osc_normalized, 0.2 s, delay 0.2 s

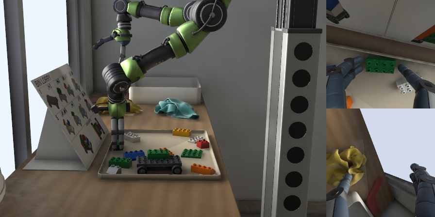R 623 -369 254, 58 -5 -81, 78 -25 57, 126, tips 0 -75 146, 12 74 147, -12 74 147. L 507 213 28, 0 0 -100, 12 -99 0, 78, tips 0 48 145, 12 -47 146, -12 -47 147. Base. Camera 327 1616 453, 2 -98 -22, -100 -2 1

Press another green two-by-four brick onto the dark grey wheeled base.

[0.000, 0.000, 0.000, 0.000, 0.000, 0.000, -1.00, 0.000, 0.000, 0.000, 0.000, 0.000, 0.000, 0.000, 0.000, 0.000, 0.000, 0.000, 0.000, 0.000, 0.000, 0.000, 0.15, 0.000, -0.055, 0.000, 0.000, 0.051, 0.000, 0.000, 0.054, 0.000, 0.000, 0.000, 0.000]
